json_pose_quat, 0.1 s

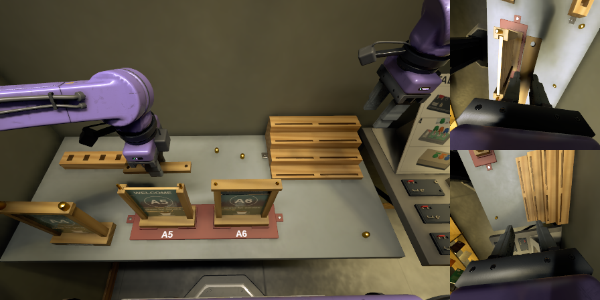R 468 -346 302, 0 0 -100, 100 0 0, 46. L 390 151 220, 1 0 -100, 100 1 1, 23. Head -1 54. Camera 123 -1 655, 58 -1 -81, -2 -100 0
{"right": {"position": [0.468, -0.346, 0.302], "rotation": [0.001, 0.709, 0.705, -0.001], "gripper": 0.046}, "left": {"position": [0.390, 0.151, 0.220], "rotation": [0.005, 0.703, 0.711, 0.005], "gripper": 0.023}, "head": [-0.016, 0.951]}

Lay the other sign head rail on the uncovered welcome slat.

{"right": {"position": [0.468, -0.346, 0.303]}, "left": {"position": [0.365, 0.158, 0.252], "rotation": [0.001, 0.707, 0.708, 0.001], "gripper": 0.000}}
